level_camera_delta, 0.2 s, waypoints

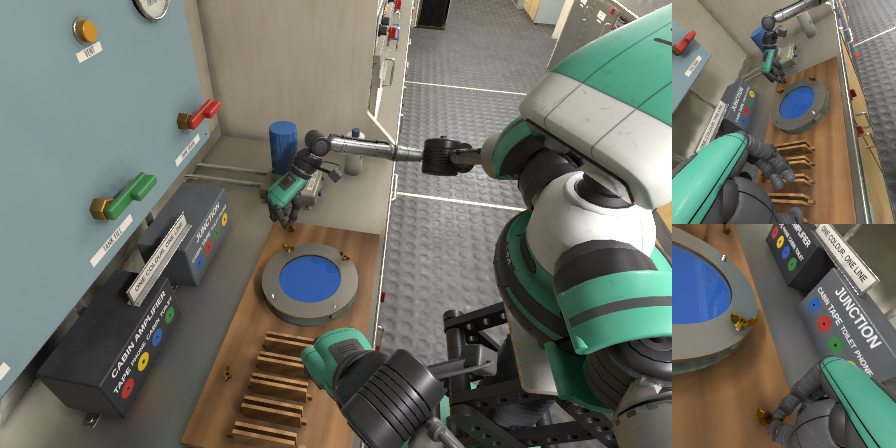R -99 694 753, 0 100 0, -80 0 -60, 0, tips 15 38 124, 17 52 125, 6 44 72, -10 40 63, -21 39 57. L 35 502 237, 0 100 0, 34 0 -94, 25, tips 15 -27 124, 23 -67 126, 6 -68 125, -10 -40 66, -22 -39 59. Base. Camera 722, 3 68 74, 100 -4 0

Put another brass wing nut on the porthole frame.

R500496500t501509497i502491496m500500497r500500497l501501498 L500500500500500500499t500500500i500500500m500500500r500499499l500500500 B500500500
